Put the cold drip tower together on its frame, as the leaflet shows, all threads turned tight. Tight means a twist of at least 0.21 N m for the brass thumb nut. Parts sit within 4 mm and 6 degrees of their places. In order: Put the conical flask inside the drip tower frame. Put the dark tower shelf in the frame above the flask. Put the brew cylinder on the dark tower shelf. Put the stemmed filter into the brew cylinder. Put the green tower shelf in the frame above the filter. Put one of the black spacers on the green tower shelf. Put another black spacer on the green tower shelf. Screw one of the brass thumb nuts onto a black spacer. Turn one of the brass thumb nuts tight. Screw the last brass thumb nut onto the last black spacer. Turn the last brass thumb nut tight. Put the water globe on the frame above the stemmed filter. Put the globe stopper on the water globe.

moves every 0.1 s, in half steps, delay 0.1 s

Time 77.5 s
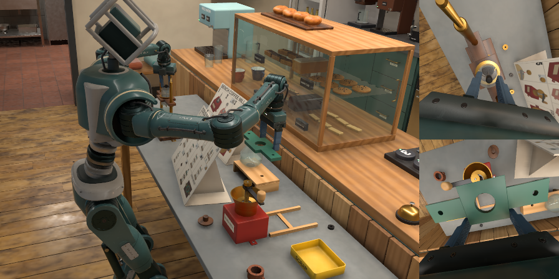C524 R558660607500600500462500592083e519622545 L452679814506598519597499477032e387629760

L502456499
L509444496498500501500
L536440487494496501500
L564446476488492503500
L584462463487490504500e582470509
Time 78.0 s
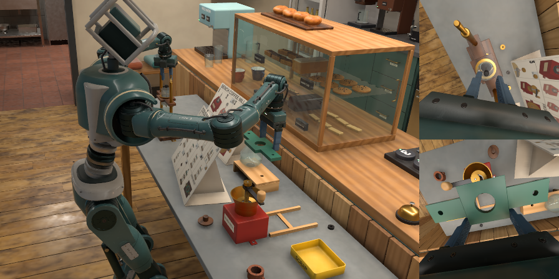C524 R558660607500600500462500592083e519622545 L456666812505599516598498479032e395626761

L590476456487490504500e582470504
L589482450488490503500
L586490445487490502500
L578494442487490502500
L567496445489492501500
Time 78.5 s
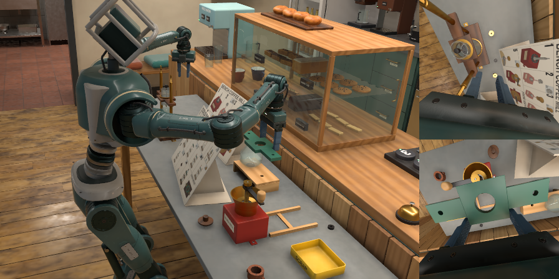C524 R558660607500600500462500592083e519623545 L479661799501600504599500488032e415621761

L541496465
L514498487497498499500
L500500500
hold
hold
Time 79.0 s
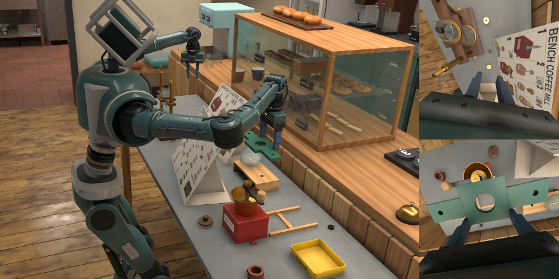C524 R558660607500600500462500592083e519623545 L486660793500600500600500491032e419620761

B498497493
B494492482
B488486468
R500500496502502499500 B483480456
B479475445
